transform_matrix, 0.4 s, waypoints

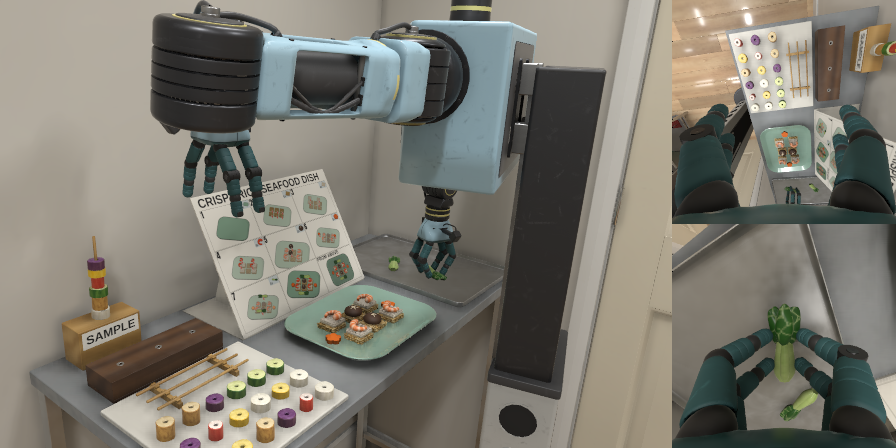R 160 -383 44, 0 0 -100, 65 76 0, 23, tips 19 -19 131, 19 20 131, -19 19 131, -19 -18 130. L 341 239 346, 0 0 -100, 93 -36 0, 112, tips 19 66 131, 19 -66 131, -19 -66 131, -19 66 131. Base. Camera -134 899 560, 38 -87 -30, -91 -41 4
right matrix: -0.760 0.650 -0.002 0.160 0.650 0.760 0.002 -0.383 0.003 0.001 -1.000 0.044; gripper: 0.023; thumb: 0.019 -0.019 0.131; index: 0.019 0.020 0.131; middle: -0.019 0.019 0.131; ring: -0.019 -0.018 0.130
left matrix: 0.362 0.932 0.001 0.341 0.932 -0.362 0.003 0.239 0.004 0.000 -1.000 0.346; gripper: 0.112; thumb: 0.019 0.066 0.131; index: 0.019 -0.066 0.131; middle: -0.019 -0.066 0.131; ring: -0.019 0.066 0.131
base: 0.000 0.000 0.000

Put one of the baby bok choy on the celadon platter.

right matrix: -0.414 0.910 -0.003 0.222 0.910 0.414 0.003 -0.270 0.004 -0.002 -1.000 0.066; gripper: 0.008; thumb: 0.019 -0.014 0.130; index: 0.019 0.012 0.128; middle: -0.019 0.012 0.129; ring: -0.019 -0.013 0.128
left matrix: 0.362 0.932 0.002 0.341 0.932 -0.362 0.003 0.240 0.004 0.000 -1.000 0.346
